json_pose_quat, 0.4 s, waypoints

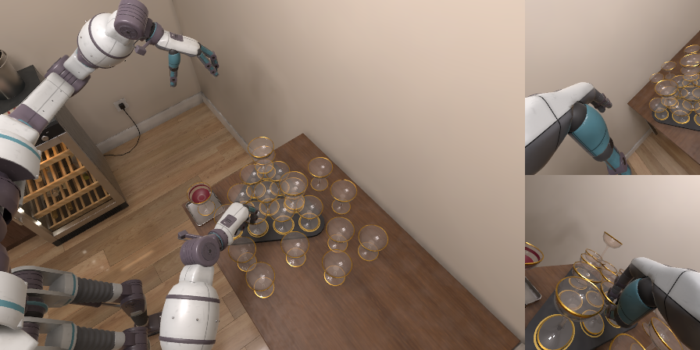R 646 30 110, 34 24 -91, 73 54 42, 0, tips 22 43 153, 31 63 153, 5 64 154. L 620 445 406, 0 0 -100, -100 0 0, 119, tips 21 13 152, 30 -130 154, 6 -130 154. Camera 644 -530 1123, 8 58 -81, 95 -29 -11
{"right": {"position": [0.646, 0.030, 0.110], "rotation": [0.100, 0.439, 0.872, 0.190], "gripper": 0.000, "thumb": [0.022, 0.043, 0.153], "index": [0.031, 0.063, 0.153], "middle": [0.005, 0.064, 0.154]}, "left": {"position": [0.620, 0.445, 0.406], "rotation": [0.000, 0.707, -0.707, -0.001], "gripper": 0.119, "thumb": [0.021, 0.013, 0.152], "index": [0.030, -0.130, 0.154], "middle": [0.006, -0.130, 0.154]}}

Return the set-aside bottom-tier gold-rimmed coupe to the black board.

{"right": {"position": [0.646, 0.029, 0.107], "thumb": [0.024, 0.069, 0.143], "index": [0.029, 0.049, 0.147], "middle": [0.007, 0.053, 0.148]}}
